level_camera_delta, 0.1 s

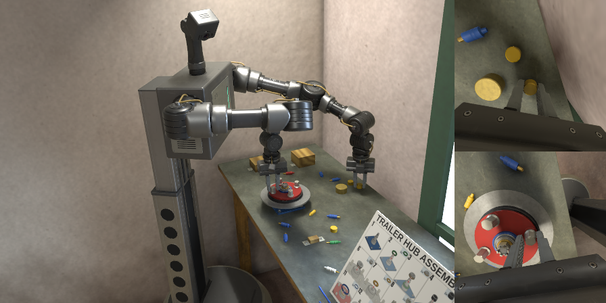R 109 875 1487, 0 100 0, -99 0 -15, 25. L 482 941 1567, 1 100 1, 94 0 -33, 24. Base. Camera 971, -4 43 90, 100 9 0

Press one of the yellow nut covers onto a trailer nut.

R501479499500500500500 L474469496500500500494 B500500500
